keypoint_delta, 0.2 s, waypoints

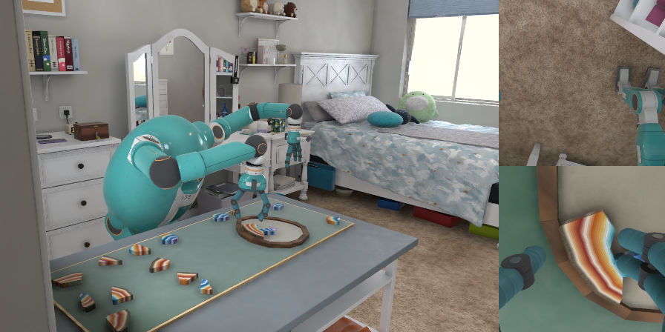R 12 504 1314, -6 100 2, 99 6 10, 56, tips 0 -37 146, 12 36 147, -12 36 147. L 211 465 1909, 0 100 0, -42 0 -91, 126, tips 0 75 145, 12 -74 147, -12 -74 147. Base. Camera 575, 1 25 97, 100 -2 0

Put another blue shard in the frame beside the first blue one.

R488488462496500512505501489t500498500i500502500m500501500 L500500500
